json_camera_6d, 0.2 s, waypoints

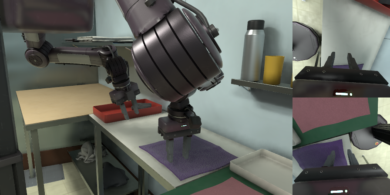R 92 169 670, 0 95 32, -94 11 -34, 40. L -61 67 946, 25 88 41, 77 -44 47, 40. Base. Camera 388, 0 -97 -24
{"right": {"position": [0.092, 0.169, 0.670], "rotation": [0.354, 0.300, -0.886, -0.935, 0.113, -0.335], "gripper": 0.040}, "left": {"position": [-0.061, 0.067, 0.946], "rotation": [-0.589, -0.201, 0.783, 0.769, -0.437, 0.467], "gripper": 0.040}, "base": [0.000, 0.000, 0.000]}

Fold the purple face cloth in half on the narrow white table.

{"right": {"position": [0.099, 0.180, 0.671], "rotation": [0.455, 0.249, -0.855, -0.890, 0.158, -0.428], "gripper": 0.040}, "left": {"position": [-0.019, 0.110, 0.869], "rotation": [-0.535, -0.174, 0.827, 0.835, -0.261, 0.485], "gripper": 0.040}, "base": [0.000, 0.000, 0.000]}
